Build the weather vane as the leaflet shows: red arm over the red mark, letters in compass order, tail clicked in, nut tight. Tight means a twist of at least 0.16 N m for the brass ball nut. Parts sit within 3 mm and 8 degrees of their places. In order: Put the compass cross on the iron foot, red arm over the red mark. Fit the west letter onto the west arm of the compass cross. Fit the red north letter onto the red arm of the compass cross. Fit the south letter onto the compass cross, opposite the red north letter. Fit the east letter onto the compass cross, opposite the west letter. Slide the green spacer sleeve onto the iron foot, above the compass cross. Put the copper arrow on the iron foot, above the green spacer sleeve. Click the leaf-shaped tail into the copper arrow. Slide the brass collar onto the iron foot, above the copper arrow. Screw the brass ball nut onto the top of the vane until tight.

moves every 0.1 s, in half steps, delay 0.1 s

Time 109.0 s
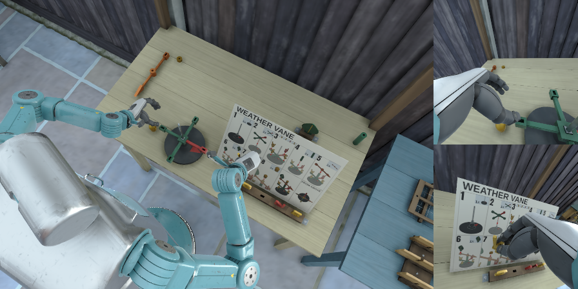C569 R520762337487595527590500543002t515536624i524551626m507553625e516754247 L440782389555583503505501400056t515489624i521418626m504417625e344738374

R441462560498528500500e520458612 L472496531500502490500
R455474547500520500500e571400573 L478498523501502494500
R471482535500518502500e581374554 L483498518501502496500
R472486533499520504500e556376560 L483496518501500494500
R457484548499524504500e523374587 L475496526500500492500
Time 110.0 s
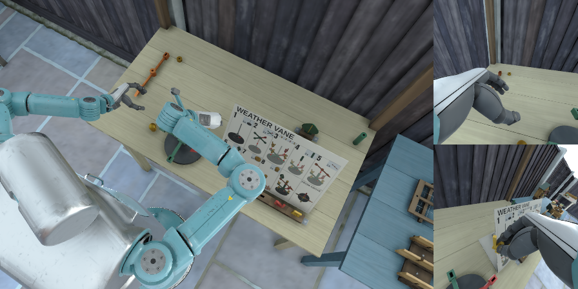C569 R492752368500595531600502492002t515536624i524551626m507553625e519712302 L425780405568573501502500400056t515489624i521418626m504417625e323729371

R440544574507536503500e401502572 L465494536499502488500
R447562567507536503500 L465494536499502488500
R460580554506536501500 L468496533500502490500
R470592539508536500500 L471496529500502492500
R483592524508530500500 L478496523
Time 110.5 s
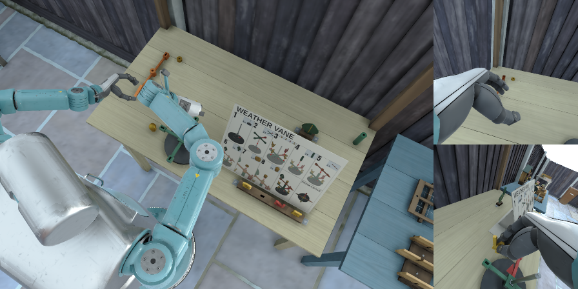C569 R479767386510594534591505460002t515536624i524551626m507553625e493714320 L417778414575566500500500400056t515489624i521418626m504417625e316724368

R492580510506524501500 L482496520500500498500
R498550502504514499500
R500520500 L497498505
R500504500
hold
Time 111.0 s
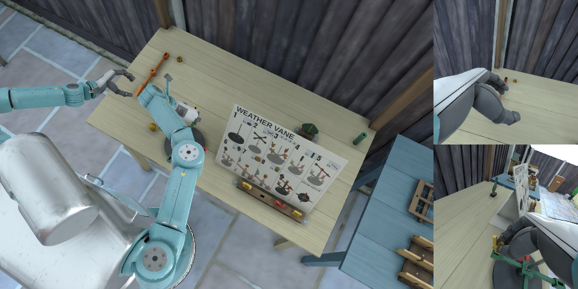C569 R477781388515592535585506447002t515536624i524551626m507553625e479722322 L414777417576565499499500400056t515489624i521418626m504417625e314722367

hold
R502506500500502500500
R502514502498504498500
R502518502495504497500
R500516502495502497500
R502514500
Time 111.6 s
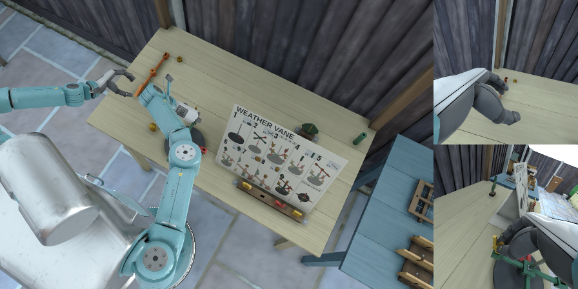C569 R477783388517593534583505445002t515536624i524551626m507553625e476723322 L414777417576565499499500400056t515489624i521418626m504417625e314722367

R502510500500500498500
R500506500
R496502501
R498504500
R500506500
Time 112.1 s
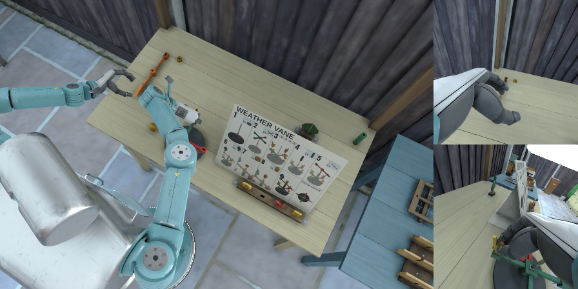C569 R477785388518593532583503445002t515536624i524551626m507553625e473724322 L414777417576565499499500400056t515489624i521418626m504417625e314722367

R502504500
hold
hold
hold
R500508500502502498500t501507498i499497499m500497499
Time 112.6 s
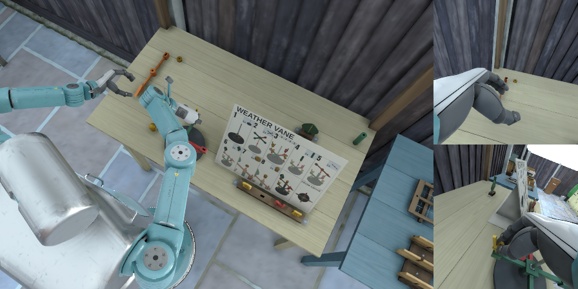C569 R478786388518593533583503445002t515536624i524551626m507553625e473725322 L414777417576565499499500400056t515489624i521418626m504417625e314722367

R498516500503502493500t500501500i500499500m500499500
R498514500t500499500i500501500m500501500
Rt500498500i500501500m500502500
Rt500498500i500503500m500503500 L500500500
Rt500498500m500503500
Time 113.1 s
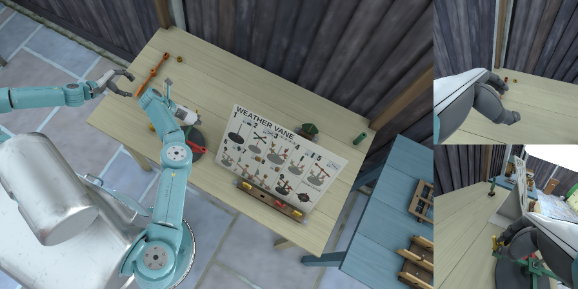C569 R477788388521592533583501444006t515534624i524553626m507555626e470726322 L414777417576565499499500400056t515489624i521418626m504417625e314722367

Rt500492500i500512500m500510500
R500496500t500487500i499513500m500514500
R500478500t500485500i500517500m500517500
R500460500t500490500i500513500
R500450498500498500500t500497500
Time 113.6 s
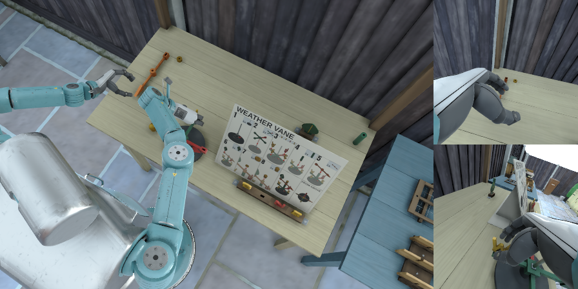C569 R477785388521592534583501444036t515520625i524570626m507572626e472725322 L413777417576565499499500400056t515489624i521418626m504417625e314722367

R503444497500496500500i500503499
R509434492500484500500
R517424482500472502500e591464487
R529422465500466502500e611458474
R539424453498464502500
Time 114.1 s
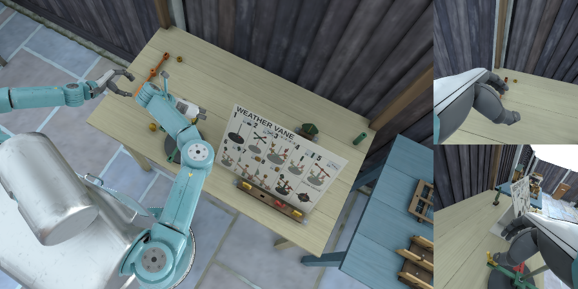C569 R480768386516592537590502457042t515518625i524575625m507575626e486719321 L413777417576565499499500400056t515489624i521418626m504417625e314722367

R546432445498464502500
R551440440498464500500
R554452435500462500500
R557462431500462502500e598470412
R562472427498462502500e593472398
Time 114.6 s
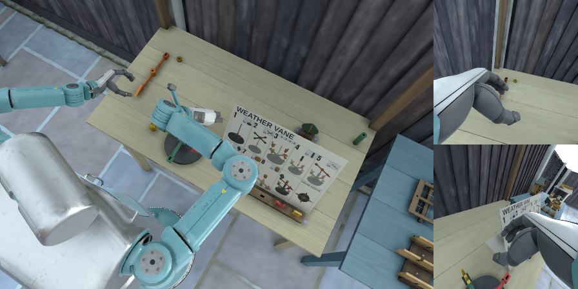C569 R492752370502592540599503489042t515519625i524575625m507575626e515710307 L413777417576565499499500400056t515489624i521418626m504417625e314722367

R564482425498464500500e584480386
R563496423498464500500e573486374
R562502425498464500500
R556512435498468500500
R544514448500476500500
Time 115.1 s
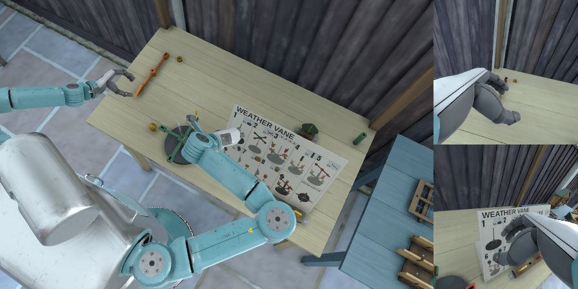C569 R508750351488592537597503522042t515519625i524575625m507575626e536705276 L414777417576565499499500400056t515489624i521418626m504417625e314722367

R524510470500486500500
R508504490
hold
hold
hold
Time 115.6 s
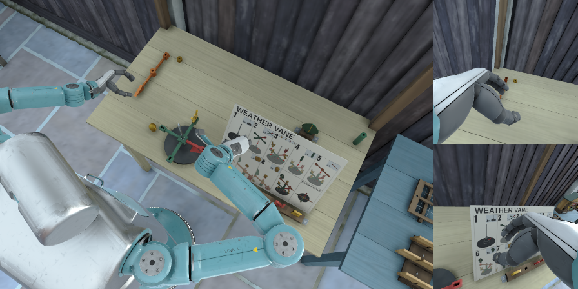C569 R512752346485592536595504531042t515519625i524575625m507575626e539705262 L413777417576565499499500400056t515489624i521418626m504417625e314722367

B500496500
B500484500
B500468500
B500456500
B501452500
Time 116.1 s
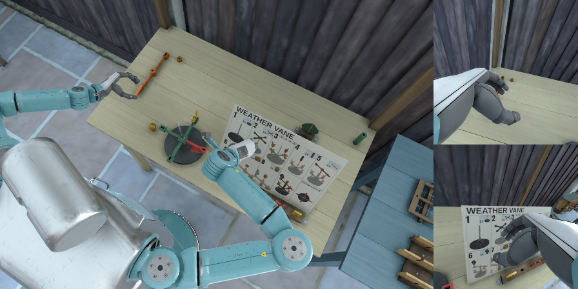C569 R520751341485592536595503531042t515519625i524575625m507575626e545705259 L421778413576564499499500400056t515489624i521418626m504417625e320722363

B501457500
B500471500
B500488500
hold
hold
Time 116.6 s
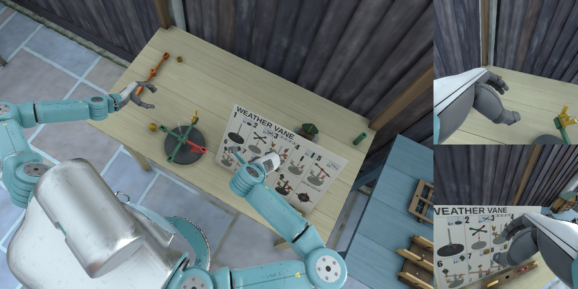C569 R535752332485592536595504531042t515519625i524575625m507575626e562705249 L436777404576565499499500400056t515489624i521418626m504417625e336722354

hold
hold
hold
hold
hold
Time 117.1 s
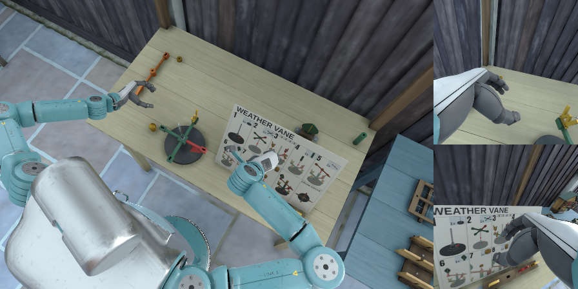C569 R534752333485592536595504531042t515519625i524575625m507575626e561705249 L435777405576565499499500400056t515489624i521418626m504417625e335722354

hold
hold
R516510480500490500500
R534522460500480500500
R549536442500470498500
